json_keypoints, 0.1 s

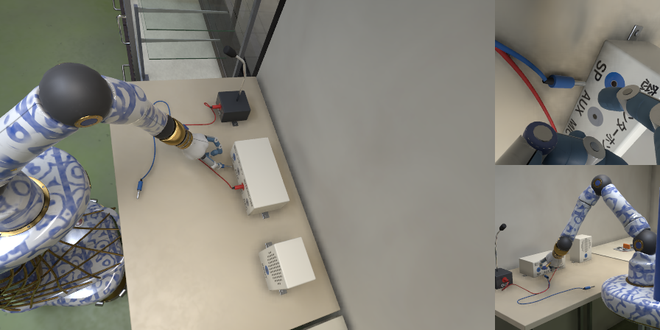R 615 -34 59, 64 -29 -71, 64 -30 70, 41, tips 0 29 103, 24 14 147, -25 14 147. Base. Camera 323 -380 903, 40 29 -87, 86 -44 25
{"arm": {"points": [537.8, -0.1, 143.8, 595.7, -25.2, 37.3, 634.5, -43.7, 80.0], "thumb": [0.0, 28.6, 102.6], "index": [24.1, 14.1, 146.7], "middle": [-24.8, 13.8, 146.5]}, "base": [0.0, 0.0, 0.000]}

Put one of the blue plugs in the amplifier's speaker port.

{"arm": {"points": [536.9, 1.4, 142.6, 594.3, -24.7, 36.1, 633.0, -43.4, 78.8], "thumb": [0.0, 28.7, 102.5], "index": [24.2, 14.2, 146.7], "middle": [-24.9, 13.7, 146.5]}, "base": [0.1, 0.0, 0.000]}
